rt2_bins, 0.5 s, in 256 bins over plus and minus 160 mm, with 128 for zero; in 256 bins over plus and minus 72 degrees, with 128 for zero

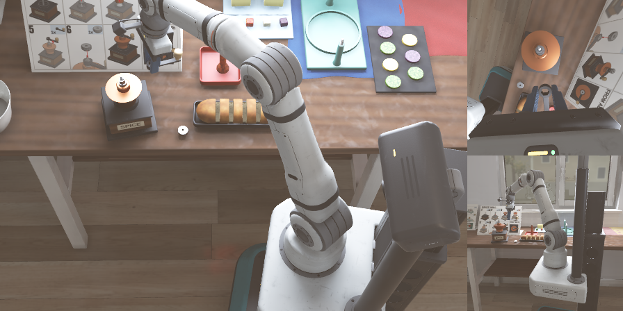R 525 -334 188, 12 9 -99, 57 -82 0, 26. Base. Camera 185 652 1533, 6 -49 -87, -99 -16 2

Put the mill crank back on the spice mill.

0 174 164 138 128 128 112 254 128 128 128
